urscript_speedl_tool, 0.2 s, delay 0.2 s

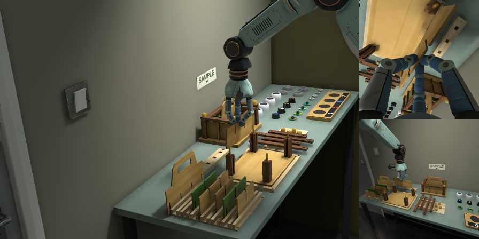R 151 606 1559, -4 100 -4, -83 -1 56, 0, tips 0 -11 146, 6 4 146, -5 4 145. Base. Camera 772, -3 35 94, 100 8 0

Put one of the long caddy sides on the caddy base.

speedl(in_tool([-0.003, -0.011, 0.026, 0.09, -0.01, 0.00]), a=5)
rq_move(247)
set_thumb([0.000, 0.000, 0.000])
set_index([0.000, 0.000, 0.000])
set_middle([0.000, 0.000, 0.000])
set_base([0.000, 0.000, 0.00])
